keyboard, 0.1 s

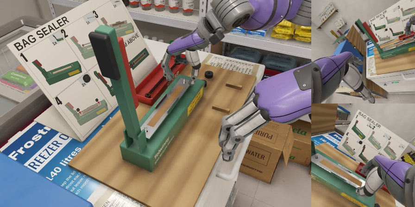R 42 429 593, -4 100 -7, -88 0 48, 46, tips 15 16 124, 23 77 125, 6 77 125, -10 39 64. L 139 283 239, 0 100 0, 99 0 -14, 96, tips 15 12 123, 21 -106 124, 4 -106 125, -13 -107 122. Camera 556, -4 66 75, 100 6 0

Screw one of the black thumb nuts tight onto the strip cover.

R> d14 r1 w20 k1 j1
